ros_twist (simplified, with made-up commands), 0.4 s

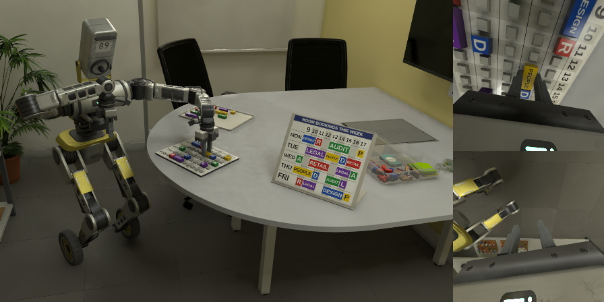R 329 -98 172, 0 0 -100, 97 -25 0, 35. L 504 291 26, 0 0 -100, -8 100 0, 23. Base. Camera 1829 -867 896, -64 63 -44, 68 73 4

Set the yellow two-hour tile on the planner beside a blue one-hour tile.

right_twist: {linear: {x: 0.000, y: 0.000, z: 0.000}, angular: {x: 0.00, y: 0.00, z: 0.00}}
right_gripper: {position: 0.035}
left_twist: {linear: {x: 0.000, y: 0.000, z: 0.002}, angular: {x: 0.00, y: 0.00, z: 0.00}}
left_gripper: {position: 0.034}
cmd_vel: {linear: {x: 0.000, y: 0.000}, angular: {z: 0.000}}
